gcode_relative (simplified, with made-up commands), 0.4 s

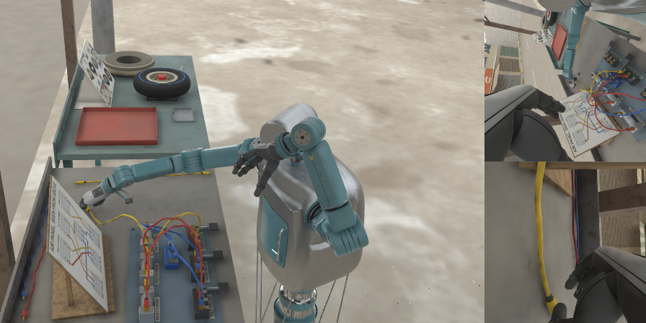R 689 -508 867, 13 -59 -80, 98 21 0, 13, tips 17 27 107, 17 67 108, 6 44 74. L 387 277 1392, 58 5 -81, 0 100 6, 96, tips 15 12 123, 21 -106 124, 4 -106 125. Base. Camera 935 1397 2153, -37 -79 -49, -92 39 7

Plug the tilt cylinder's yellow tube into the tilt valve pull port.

T1 G91 G1 X3.0 Y-13.1 Z-20.6 A0.8 B-0.1 C-0.2 S13.2
